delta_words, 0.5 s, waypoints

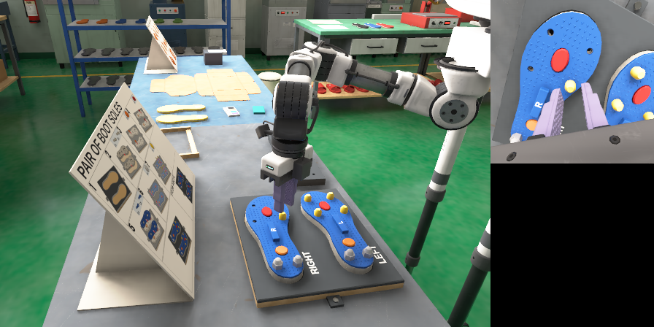R 89 437 633, 0 100 0, 68 0 74, 25. Base. Camera 510, 1 48 88, 100 -2 0

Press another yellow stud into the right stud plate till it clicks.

R right 15 up 21 away 108 tipaway 0 B500500500
